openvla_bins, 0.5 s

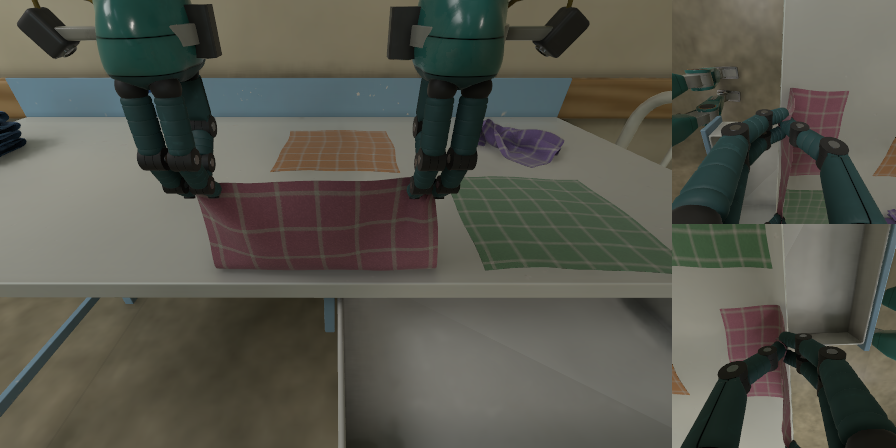R 85 -40 283, 2 80 60, -1 60 -80, 0, tips 0 -4 146, 12 3 148, -12 4 147. L -126 -40 282, 0 80 61, 0 -61 80, 0, tips 0 4 146, 12 -3 147, -12 -4 146. Base. Head 0 34. Camera 1059, 0 -83 -56

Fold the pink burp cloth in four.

128 125 136 125 128 128 0 128 128 128 128 128 128 128 128 128 128 125 137 125 128 128 0 128 128 128 128 128 128 128 128 128 128 128 128 128 128
